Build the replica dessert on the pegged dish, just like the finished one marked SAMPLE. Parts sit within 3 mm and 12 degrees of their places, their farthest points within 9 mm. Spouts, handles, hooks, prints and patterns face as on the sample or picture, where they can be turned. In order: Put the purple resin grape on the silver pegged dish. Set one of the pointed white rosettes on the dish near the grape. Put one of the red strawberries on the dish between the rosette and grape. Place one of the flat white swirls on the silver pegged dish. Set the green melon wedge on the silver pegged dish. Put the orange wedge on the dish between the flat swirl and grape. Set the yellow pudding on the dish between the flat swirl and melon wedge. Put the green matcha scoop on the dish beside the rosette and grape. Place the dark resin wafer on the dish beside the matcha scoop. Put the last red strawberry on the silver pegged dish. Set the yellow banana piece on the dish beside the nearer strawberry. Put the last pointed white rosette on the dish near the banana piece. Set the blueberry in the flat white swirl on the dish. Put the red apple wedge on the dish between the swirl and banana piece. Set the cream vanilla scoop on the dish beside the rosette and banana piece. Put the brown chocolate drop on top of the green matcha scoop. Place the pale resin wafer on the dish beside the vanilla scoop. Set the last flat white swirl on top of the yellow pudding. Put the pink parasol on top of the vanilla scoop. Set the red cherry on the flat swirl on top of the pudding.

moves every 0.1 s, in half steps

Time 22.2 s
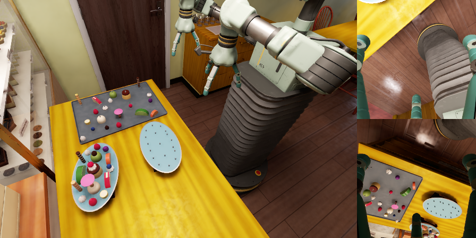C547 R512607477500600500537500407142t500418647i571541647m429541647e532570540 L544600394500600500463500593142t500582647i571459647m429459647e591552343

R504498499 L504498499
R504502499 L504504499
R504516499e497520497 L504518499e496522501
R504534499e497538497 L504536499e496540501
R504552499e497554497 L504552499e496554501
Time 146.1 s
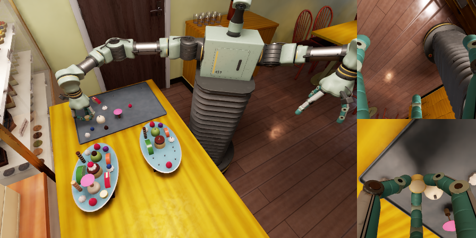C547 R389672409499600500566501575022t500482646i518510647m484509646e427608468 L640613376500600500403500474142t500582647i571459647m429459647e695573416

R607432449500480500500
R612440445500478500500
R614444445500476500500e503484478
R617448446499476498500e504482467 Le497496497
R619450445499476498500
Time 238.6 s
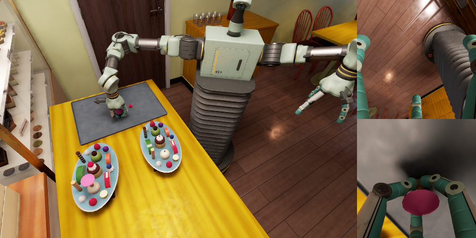C547 R424685424500600500540500592009t500492646i513507646m487507646e428611492 L640613376500600500403500474142t500582647i571459647m429459647e695573416

R515434489498498501500
R536414469498496501500
R558410447500492500500i490496495
R572414431500490500500
R579422423502488499500
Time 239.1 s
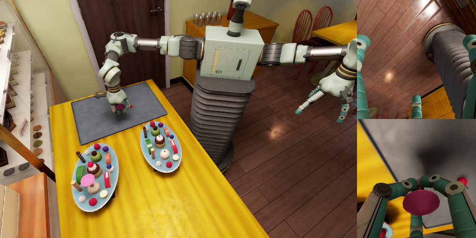C547 R433668416500600500536500593009t500493646i513507646m487507646e427608486 L640613376500600500403500474142t500582647i571459647m429459647e695573416

R583426421500488500500
R584432419500488500500
R588440417500488500500e509460389
R590450415500488500500
R591454412500488500500
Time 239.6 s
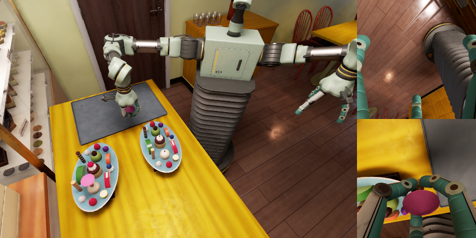C547 R451654397500600500528500596009t500493646i513507646m487507646e428601463 L640613376500600500403500474142t500582647i571459647m429459647e695573416

R591458412500488500500
R593458412499486498500
R593462412499486498500i490497495m511496495
R595470411499486498500
R595480411498486501500
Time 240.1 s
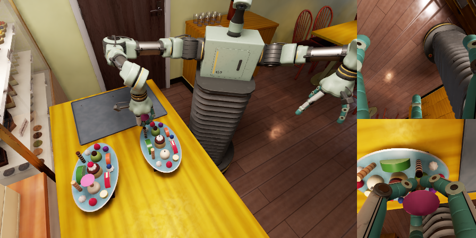C547 R472646377500600500518499598008t500493646i512507646m487507646e436593438 L640613376500600500403500474142t500582647i571459647m429459647e695573416

R596490409498486501500
R593504412498486501500
R589520413500488500500
R570538432500490500500
R544554460
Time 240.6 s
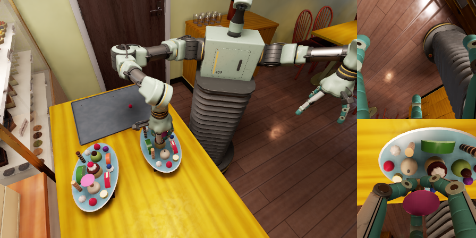C547 R492649358500600501508499600008t500493646i513508646m487507646e451592415 L641613375500600500403500474142t500582647i571459647m429459647e695573416

R516552486
R502532499497500499500
hold
hold
Rt500504498
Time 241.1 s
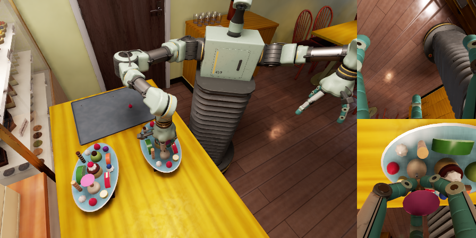C547 R494656356500600500507500600008t500493646i513508646m487507646e453596413 L641613376500600500403500474142t500582647i571459647m429459647e695573416

hold
R500504500502500499500
R499518496505500496500
R500526494507500496500
R499526496
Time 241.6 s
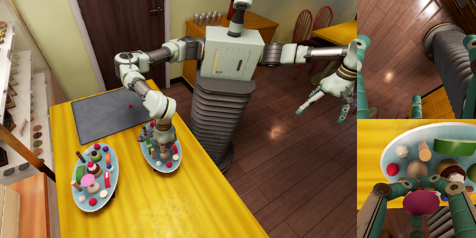C547 R494658355502600503507497600009t500493646i513508646m487507646e454598412 L641613376500600500403500474142t500582647i571459647m429459647e695573416

R499520498m512497494
R501518502
R501516502
R501518504
R499518503
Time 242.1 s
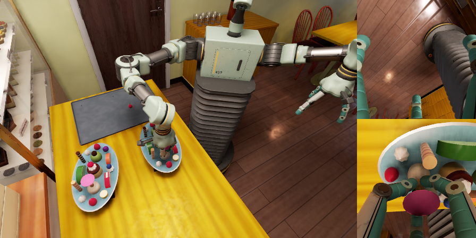C547 R494663354502600503507497600009t500493646i513507646m488508646e454600411 L641613376500600500403500474142t500582647i571459647m429459647e695573416

R499512503
Rt500503499i489498496m510496496
hold
hold
R501502502t500501499i494499498m505498498
R501498502t500500499i500499500m501500500
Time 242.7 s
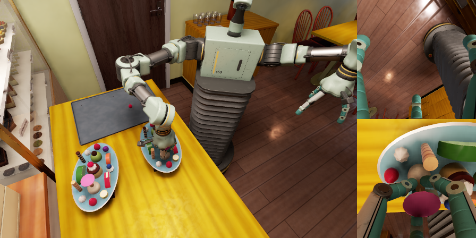C547 R494663354502600503507497600009t500493646i513508646m488508646e454601411 L641613376500600500403500474142t500582647i571459647m429459647e695573416

R501496502498500501500t500498500i501500500m499501500
Rt500497500i502501500m498501500
Rt500496500i503502499m497502499
R501490502t500488501i507505500m492504500
R501470504t500481500i514509500m485508500
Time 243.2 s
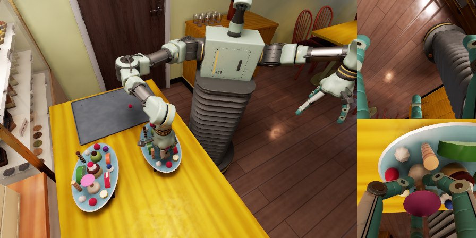C547 R494663354502600503507497600023t500484646i519510646m482511646e454600411 L641613376500600500403500474142t500582647i571459647m429459647e695573416

R499442504t500477501i517511501m482510501
R494410513t500483500i512507500m488507500
R486394526i505503500m494503500
R465416558500502500500
R445454588500504500500
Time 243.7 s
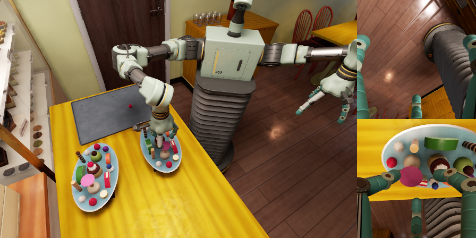C547 R492646358502600502507498600057t500464646i532519646m468518646e451591416 L641613375500600500403500474142t500582647i571459647m429459647e695573416

R430486610500506500500
R425498616500506500500
R425504616500506500500
R427510615500506500500
R429516615500506500500
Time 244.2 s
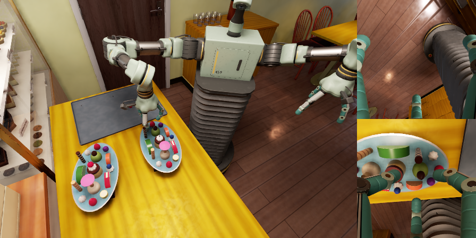C547 R474646385502600501512499599057t500464646i532519646m468518646e435593440 L640613376500600500403500474142t500582647i571459647m429459647e695573416

R431522614501506502500
R431526614501506502500
R431528614501506502500
R428528613500506500500
R430530612500506500500
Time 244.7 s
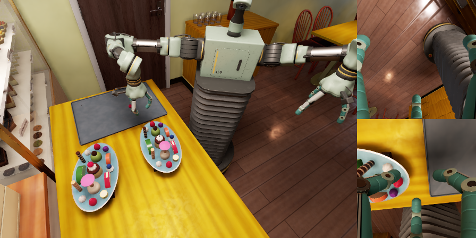C547 R458652410501600500517499599057t500464646i532519646m468518646e427602469 L640613376500600500403500474142t500582647i571459647m429459647e695573416

R432536612501506502500
R434542611501506502500
R433548609501506502500e521550630
R435550606499506503500e530548627
R436554604e538546618
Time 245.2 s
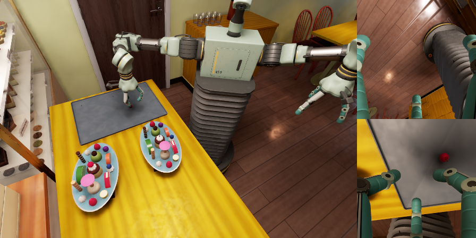C547 R443663433500600500521500598057t500464646i532519646m468518646e430613499 L640613376500600500403500474142t500582647i571459647m429459647e695573416

R440558598499504503500e542532606
R453562575500504500500e535524579
R472560548e524520547
R487542523
hold
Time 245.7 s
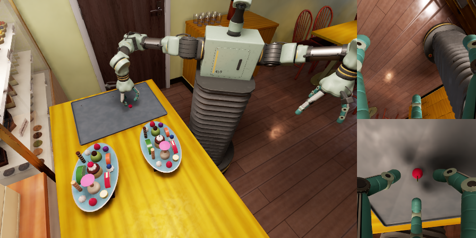C547 R435675446501600500523500597057t500464646i532519646m468518646e437619516 L640613376500600500403500474142t500582647i571459647m429459647e695573416

hold
hold
R503496501
R503500501t500504500i497498500m503498500
R505516503501502502500t500511500i490494500m510494500
R505534503t500511500
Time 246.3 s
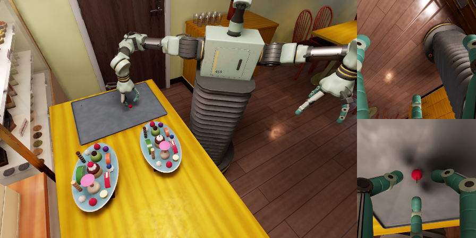C547 R435677446500600500524500597045t500471646i527516646m473515646e437619517 L640613376500600500403500474142t500582647i571459647m429459647e695573416

R505542503t500501500i498499500m502499500
R503540503t500505499i494496498m506497498
R501530502t500501500i499500500m501500500
R501518502t500505499i495497499m505497499
R501508502t500506498i493496498m507496498
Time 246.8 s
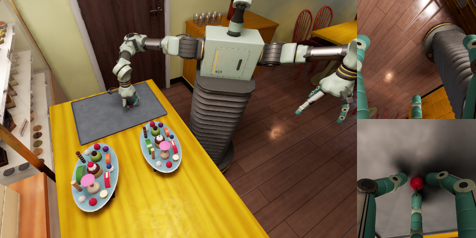C547 R435685446500600500524500597033t500476646i521512646m479512646e437621517 L640613376500600500403500474142t500582647i571459647m429459647e695573416

Rt500499500i501500500m499500500
Rt500502500i498499500m502499500
Rt500496502i503502502m496502502
Rt500501500i498499500m502499500
Rt500502501i499499501m501499501
Rt500504501i497498501m503498501
Rt500504501i497498501
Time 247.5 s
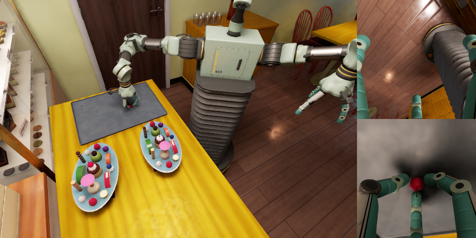C547 R435685446500600500524500597026t500479647i518510647m481511647e437621517 L640613376500600500403500474142t500582647i571459647m429459647e695573416

Rt500505500i496498500m504498500
Rt500506500i495497500m505497500
Rt500506500i495497500
Rt500501499i499499499m501499499
Rt500504498i495497497m505497497
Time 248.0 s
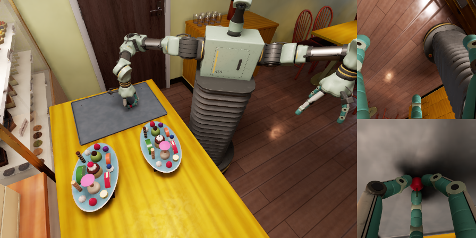C547 R435685446500600500524500597019t500483647i515509647m484509647e437621517 L640613376500600500403500474142t500582647i571459647m429459647e695573416

Rt500507496i491495495m509495495
Ri491495495
R502492499
R503472497
R508450487e490490482
